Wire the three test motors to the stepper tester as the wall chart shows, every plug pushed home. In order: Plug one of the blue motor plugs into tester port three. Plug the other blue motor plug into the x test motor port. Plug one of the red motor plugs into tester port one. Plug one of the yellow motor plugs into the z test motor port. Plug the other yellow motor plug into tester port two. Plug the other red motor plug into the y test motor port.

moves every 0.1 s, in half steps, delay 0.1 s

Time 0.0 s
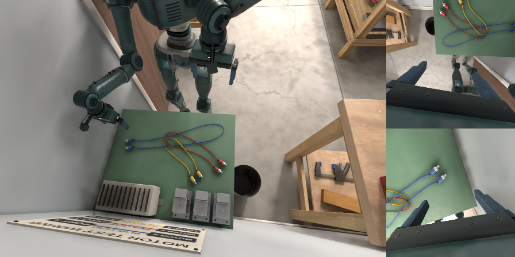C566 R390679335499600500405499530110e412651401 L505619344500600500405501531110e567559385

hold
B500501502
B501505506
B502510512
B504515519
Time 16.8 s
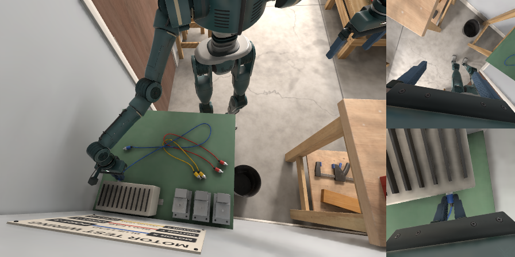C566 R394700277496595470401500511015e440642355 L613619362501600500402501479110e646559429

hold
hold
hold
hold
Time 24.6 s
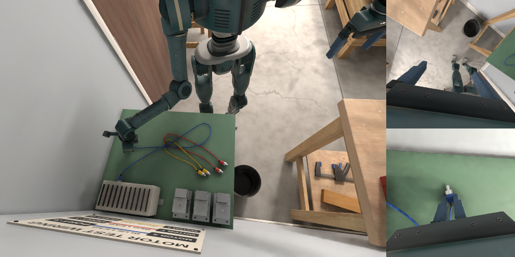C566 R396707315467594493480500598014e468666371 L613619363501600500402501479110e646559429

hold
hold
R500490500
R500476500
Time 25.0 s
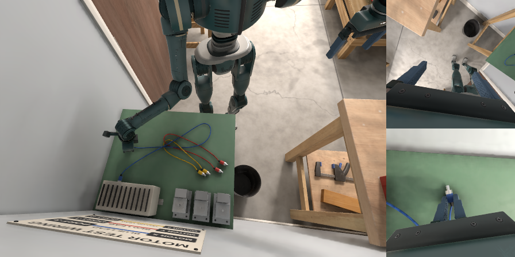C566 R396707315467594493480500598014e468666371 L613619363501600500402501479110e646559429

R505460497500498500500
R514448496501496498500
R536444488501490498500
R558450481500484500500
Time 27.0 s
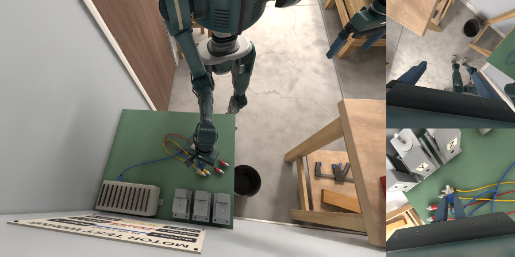C566 R487690286484595472412499547014e495662373 L613619363501600500402501479110e646559429

R599514463498470499500e504476470
R578516466501472498500
R550520469500474497500
R528522469498478499500
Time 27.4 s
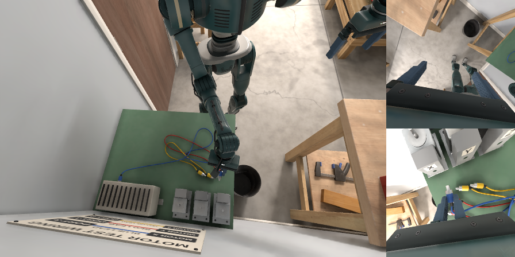C566 R509694278492595470403499525014e496657367 L613619363501600500402501479110e646559429

R509522471500482500500
R502518476500486500500
R499514483498490499500
R499508489498494499500
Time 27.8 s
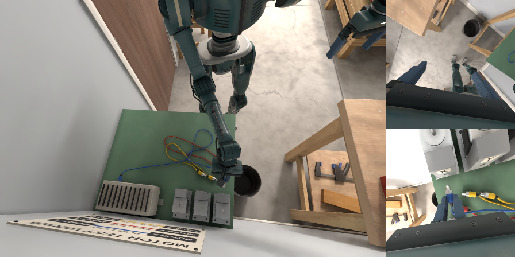C566 R512698272495595469401499512014e495653362 L613619362501600500402501479110e646559429

hold
hold
hold
hold
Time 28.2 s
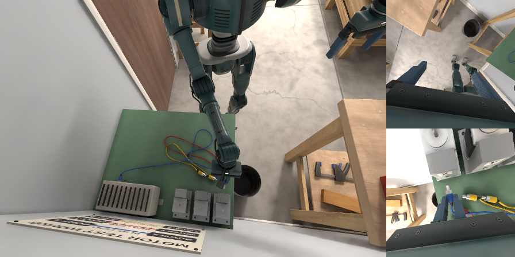C566 R511699271496595468401500511014e495653361 L613619363501600500402501479110e646559429

hold
hold
R496502492
R494504482
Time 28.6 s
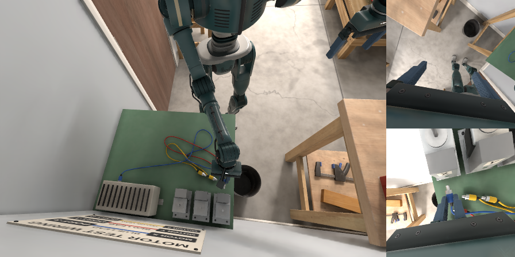C566 R511699271496595468401500511014e495653361 L613619363501600500402501479110e646559429

R492504478
R495502481
R497500485
R499500486
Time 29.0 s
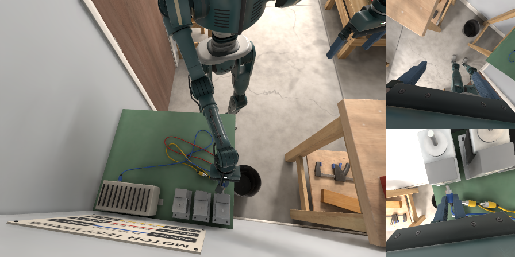C566 R510700267496595469401500511014e494650358 L613619362501600500402501479110e646559429

R499500486
R499498483
R498498480
R498496477
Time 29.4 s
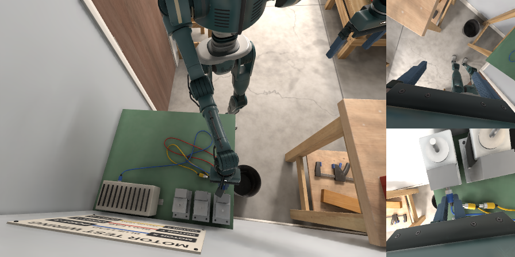C566 R510700265496595469401500511014e493646355 L613619363501600500402501479110e646559429

R498500477
R496504476
R497502485
R499500486496500499500
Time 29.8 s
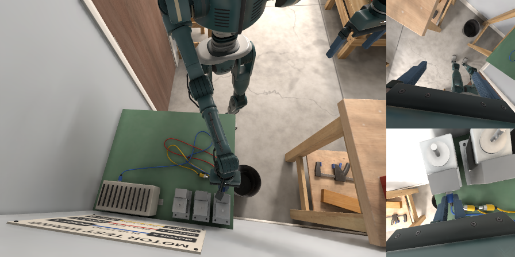C566 R510700263496595470401500511014e493642352 L613619363501600500402500479110e646559429

R500500494
R500500506
R501500508
hold
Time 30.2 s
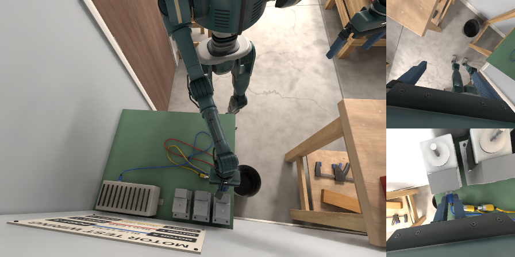C566 R510700263497595469401500511014e493645354 L613619362501600500402501479110e646559429

hold
hold
hold
hold
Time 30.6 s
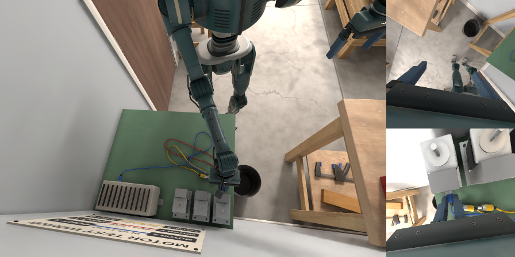C566 R510700264497595468401500511014e493646354 L613619362501600500402501479110e646559429

hold
R500500494
R499502486
R497502485
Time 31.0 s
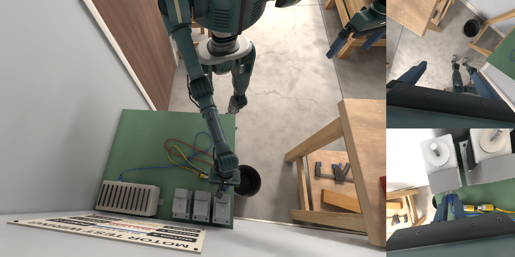C566 R510700263497595469401500511014e493645354 L613619363501600500402501479110e646559429

R497502487
R498502493
R500502497497500500515
R498502499497500500500
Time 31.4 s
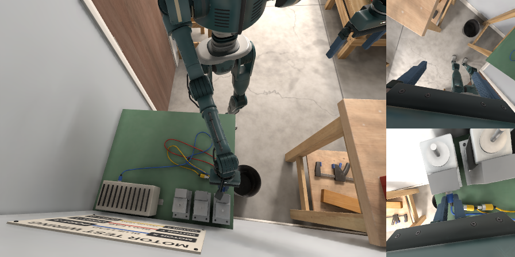C566 R510700263497595470401500511014e493643353 L613619363501600500402501479110e646559429

hold
hold
R502498501
R502490501
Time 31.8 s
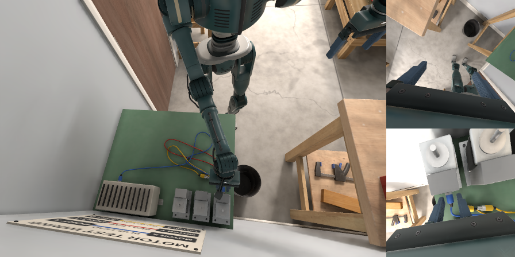C566 R509700263497595469401500511029e493644353 L613619363501600500402501479110e646559429

R500478506
R501460514500494500500
R504452524500486500500
R503456534500470500500
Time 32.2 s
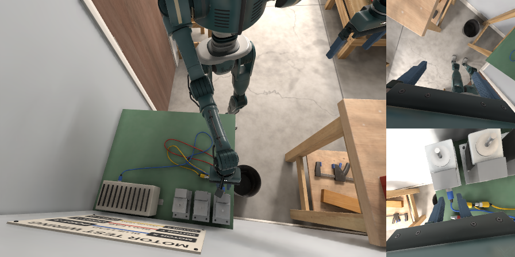C566 R510694265498595469400500508029e493646355 L613619363501600500402501479110e646559429

R502466541500454500500
R500484547499438502500
R499498551497424500500
R501506555498416499500
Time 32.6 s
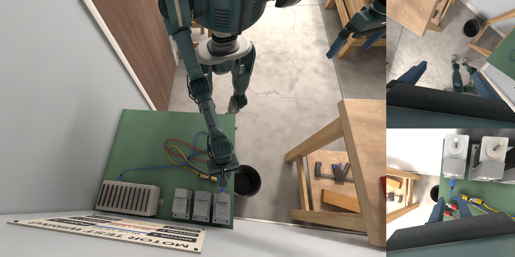C566 R510688274509595469404500472029e491654361 L613619363501600500402501479110e646559429

R501508555498416499500
R500512552500418500500
R499520548501422498500
R500526537501432498500
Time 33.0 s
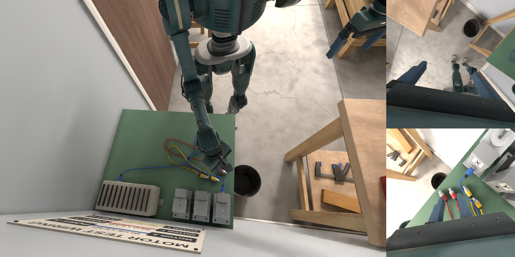C566 R510690285525594478436499423029e483662367 L613619363501600500402501479110e646559429

R499532526500446497500
R501530514498464499500
R499526507500480500500
R500514503500492500500
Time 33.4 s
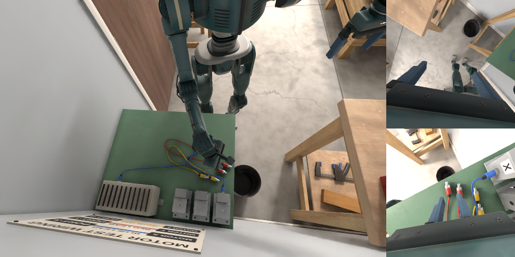C566 R510695290532594488465500406029e477663368 L613619363501600500402501479110e646559429

hold
hold
hold
R507514501501500498496
R514528502501500498493
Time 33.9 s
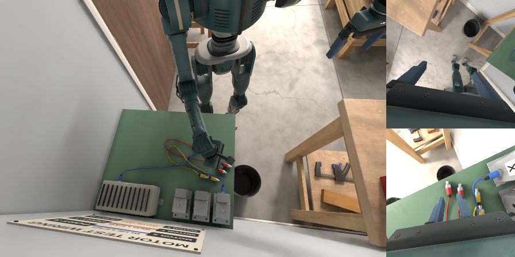C566 R510697290532594489468500405029e477663368 L613619363501600500402501479110e646559429

R519542503500502497500
R516544503
R512536502
R506522500
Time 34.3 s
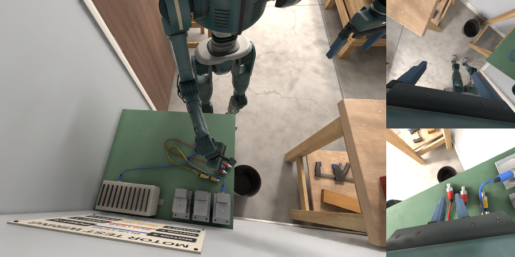C566 R514705291533594489467501405022e478664369 L613619363501600500402501479110e646559429

hold
R500504500
hold
R500500500500500500477
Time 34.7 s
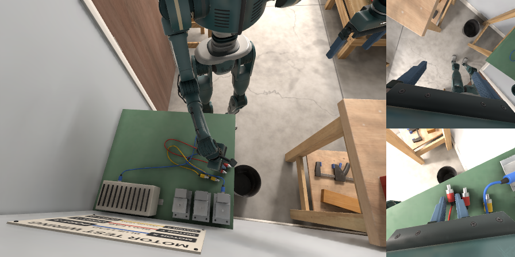C566 R514708291533594489467500405022e478664370 L613619363501600500402501479110e646559429

hold
hold
hold
hold
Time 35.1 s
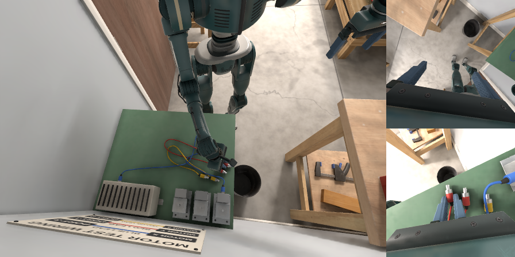C566 R514708291533594489467500405015e478665370 L613619363501600500402501479110e646559429

hold
R500490500
R497476500
R493460499500502500500
R486448498500506500500
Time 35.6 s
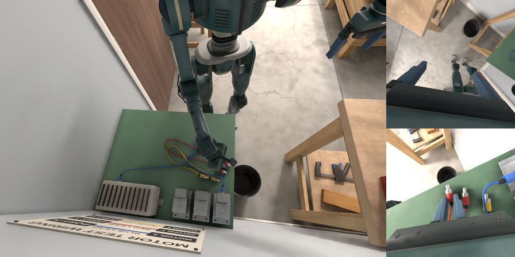C566 R514705291533594489467500405015e478664370 L613619363501600500402501479110e646559429

R464444499500516500500
R440446497500526500500e488504505
R413460495501536498500
R393472494502544501500
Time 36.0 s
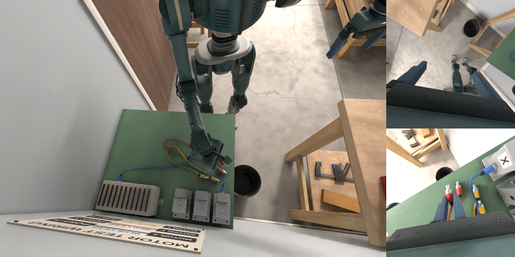C566 R507694290532593485457500410015e476665370 L613619363501600500402501479110e646559429

R380482494502548501500
R379484492500550500500
R377492494500552500500
R375498494502552501500e471506510
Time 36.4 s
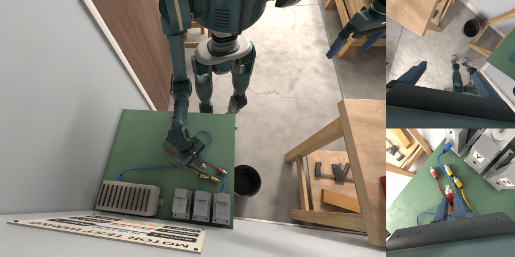C566 R487690289527593477433500425015e469667372 L613619363501600500402501479110e646559429

R376506495502550501500
R375512494500552500500
R379518495499550502500
R382518495500550503500
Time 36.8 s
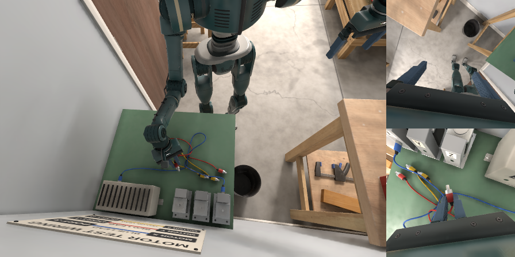C566 R458690288515593468409501459015e462668374 L613619363501600500402500479110e646559429

R397520492502546501500
R417520488500540500500
R444522482499534502500
R467524477499528502500
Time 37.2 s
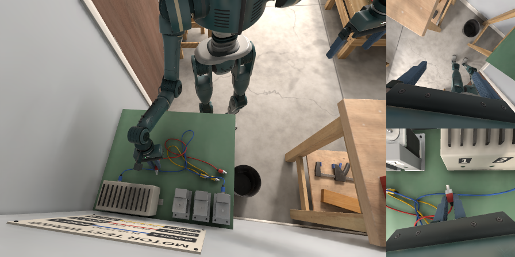C566 R436694286504594465400501491015e457666374 L613619363501600500402501479110e646559429

R486524476500520500500
R495518478500514500500
R497512485500510500500
R499508489499508502500
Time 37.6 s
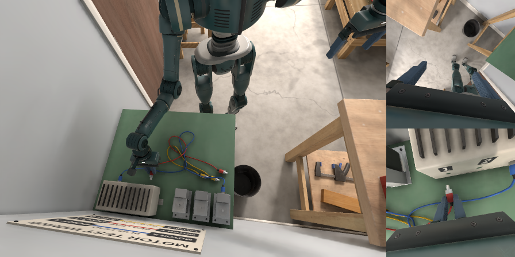C566 R431699282498594465400501508015e457664370 L613619362501600500402501479110e646559429

hold
hold
hold
hold
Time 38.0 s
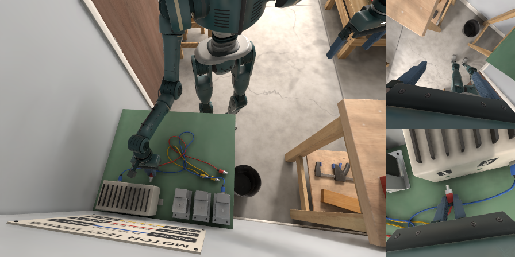C566 R431700280496593464401500511015e458664370 L613619363501600500402501479110e646559429

hold
R495500493503500500500
R492498485
R490496481
R494496482
R496498486
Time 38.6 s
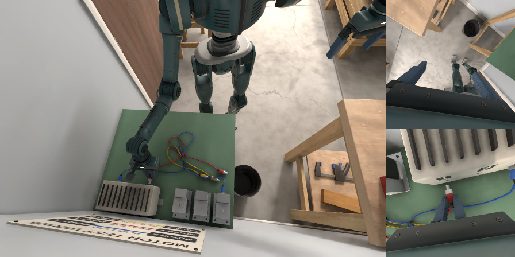C566 R430700278496594466401500511015e457662367 L613619362501600500402501479110e646559429

R497498487
R499500486
R499498483
R498496480
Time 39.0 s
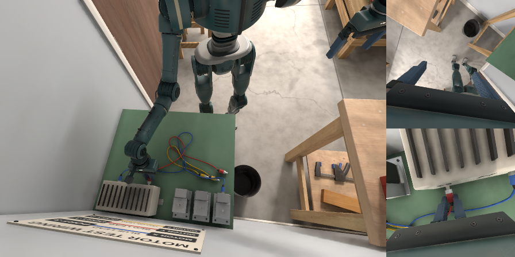C566 R429699275496594466401500511015e456659364 L613619363501600500402501479110e646559429

R498496477
R498500477
R498504477
R497502485
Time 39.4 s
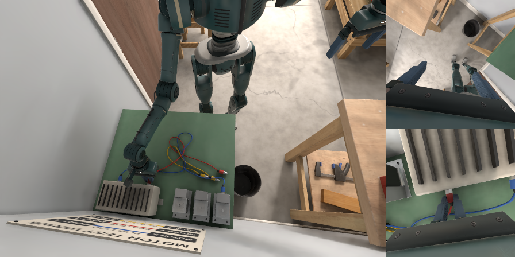C566 R429699274496594467401500511015e456657362 L613619363501600500402500479110e646559429

R499500486
R498500496
R500500506
R501500508
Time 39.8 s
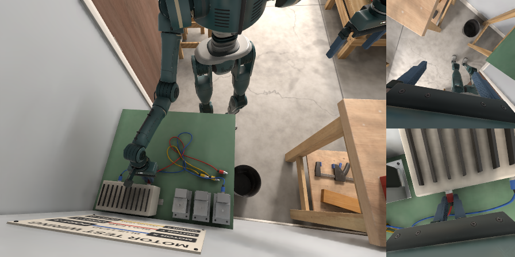C566 R429699273496594467401500511015e456657362 L613619363501600500402501479110e646559429

hold
hold
R500500494
R499500486
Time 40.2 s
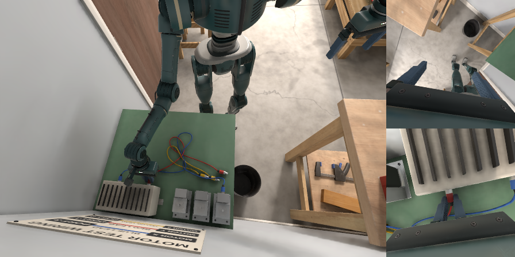C566 R429700273496594465401500511015e456659363 L613619362501600500402501479110e646559429

R499502483
R497502487
R498502493
R500502497497500500515
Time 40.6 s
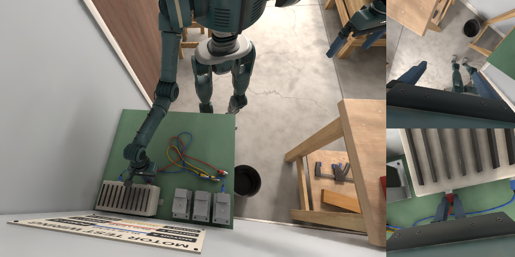C566 R429699273496594467401500511015e455657362 L614619363501600500402500479110e646559429

R500502497
hold
hold
R500498503
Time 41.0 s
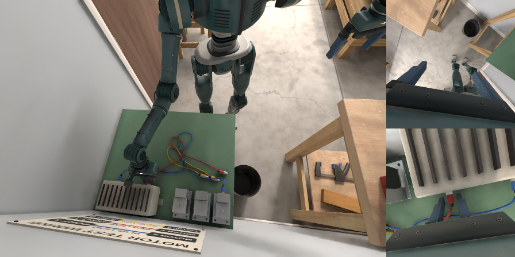C566 R429700273496594466401500511028e456657362 L613619362501600500402501479110e646559429

R500492503
R500482506
R507466511500496500500
R517454514500492500500
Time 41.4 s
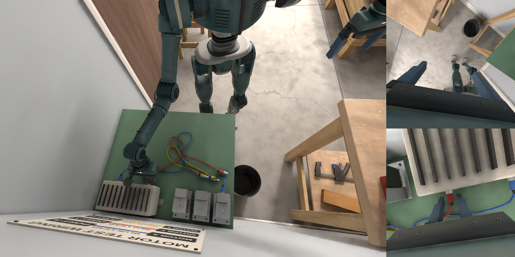C566 R429698273496594466401500511030e456658362 L613619362501600500402501479110e646559429

R535450514500482500500
R555454515500470500500e520508504
R581466513500456500500
R603478511501446498500
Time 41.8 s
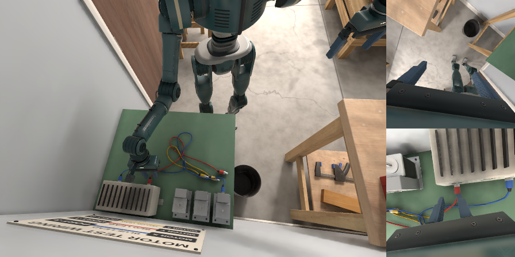C566 R436688276500594465400500499030e458659364 L613619363501600500402501479110e646559429

R614492510500440500500
R616500508500436500500
R617508509500436500500
R614514510501436498500
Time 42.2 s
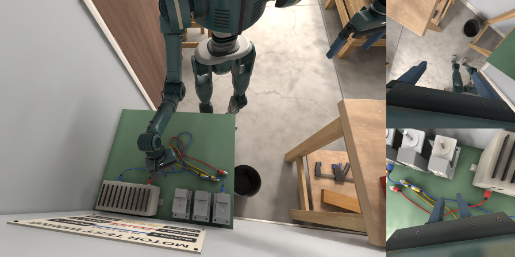C566 R459686278514594469409500458030e463661365 L613619363501600500402501479110e646559429

R603526511501438498500
R587534508500442500500
R562538507500452500500
R540536505500464500500
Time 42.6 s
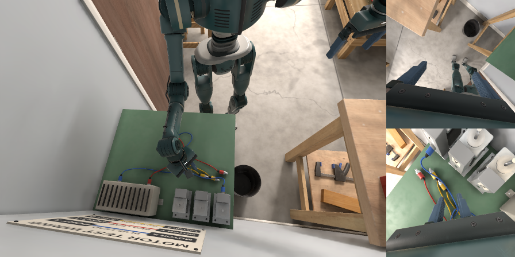C566 R478689280525594477433500426030e467661364 L613619363501600500402501479110e646559429

R519528503498476499500
R507520501498486499500
R500510500500494500500
R499504502
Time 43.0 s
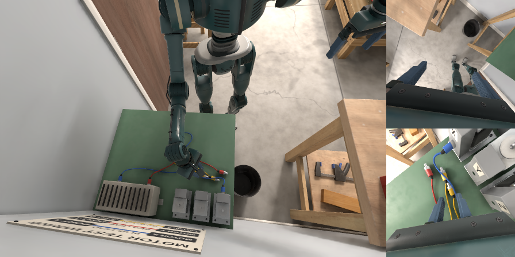C566 R486697281530594484453500412030e467660364 L613619363501600500402501479110e646559429

hold
hold
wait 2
R496502502500496500495
R492506504500492500484
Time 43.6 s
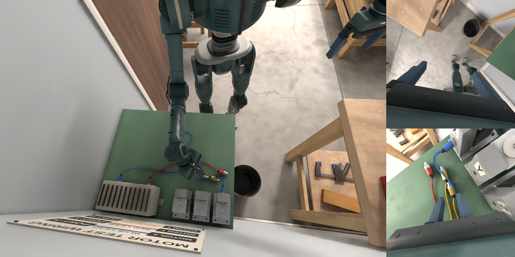C566 R485697281530594484454500411030e467660364 L613619363501600500402501479110e646559429

R484510507500486500500
R478512510498484499485
R475514511500482497500
R478516510501482498495
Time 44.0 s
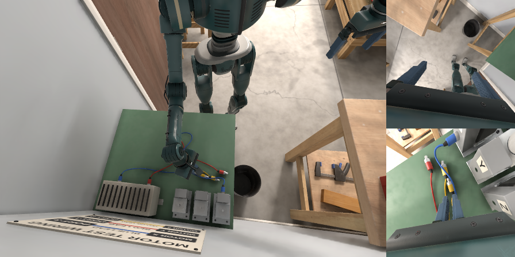C566 R482699282532594487462500408005e464661364 L613619363501600500402501479110e646559429

R486522507500488500500
R493526502500494500508
R497524497500496500500
R498516490500498500510
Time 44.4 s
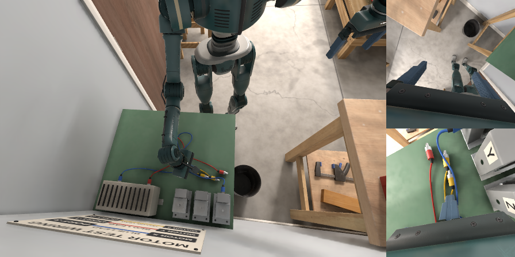C566 R479703284533594490470500405000e462661364 L613619363501600500402501479110e646559429

R499510489
R499504489500500500514
R499500492
hold
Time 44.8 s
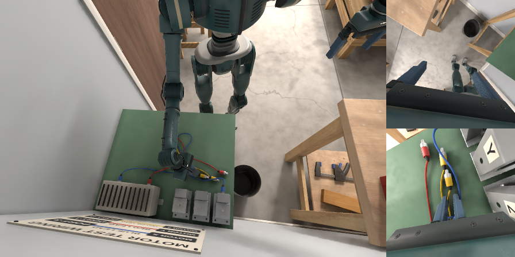C566 R479706282533594491471501404018e462659362 L613619363501600500402501479110e646559429

hold
hold
R506500500
R513502497
